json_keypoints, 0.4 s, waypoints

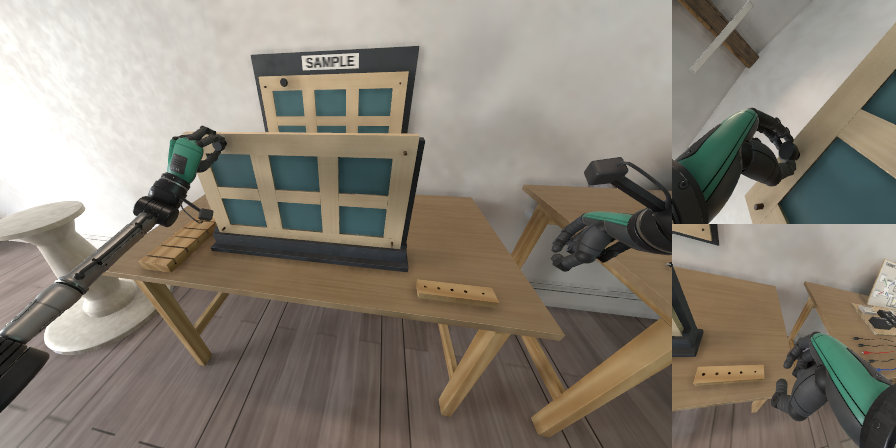R 532 -311 983, 17 27 -95, 88 -47 2, 8, tips 18 30 106, 18 63 108, 7 43 74, -10 40 66, -21 39 60. L 717 438 1121, 100 -4 1, 2 32 -95, 22, tips 14 -28 124, 26 -65 126, 5 -64 125, -10 -40 62, -21 -40 56. Base. Head 10 24. Camera 168 17 1271, 82 16 -56, 17 -98 -3
{"right": {"points": [511.9, -343.5, 1096.7, 519.7, -304.4, 982.7, 544.5, -317.8, 983.3], "thumb": [17.7, 30.0, 106.3], "index": [17.9, 63.4, 107.7], "middle": [6.7, 43.0, 74.0], "ring": [-10.1, 40.0, 66.0], "little": [-21.2, 38.9, 59.6]}, "left": {"points": [596.9, 443.4, 1119.8, 717.3, 445.2, 1101.2, 716.2, 431.7, 1141.1], "thumb": [13.8, -27.6, 124.2], "index": [25.8, -65.2, 125.9], "middle": [5.1, -64.3, 124.9], "ring": [-9.8, -40.0, 62.5], "little": [-20.9, -39.8, 56.1]}, "base": [0.0, 0.0, 0.000], "head": [0.174, 0.420]}

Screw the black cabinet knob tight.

{"right": {"points": [512.7, -344.1, 1096.2, 520.2, -304.8, 982.1, 545.4, -318.4, 982.7], "thumb": [17.7, 29.8, 106.1], "index": [17.9, 63.4, 107.6], "middle": [6.7, 43.2, 73.6], "ring": [-10.1, 39.9, 66.0], "little": [-20.8, 39.0, 59.6]}, "left": {"points": [597.9, 441.7, 1121.6, 718.0, 447.9, 1110.8, 717.6, 426.9, 1128.5], "thumb": [18.8, -61.1, 110.4], "index": [21.3, -44.3, 118.1], "middle": [5.1, -48.9, 117.6], "ring": [-9.7, -40.8, 57.7], "little": [-20.8, -39.6, 52.8]}, "head": [0.172, 0.421]}
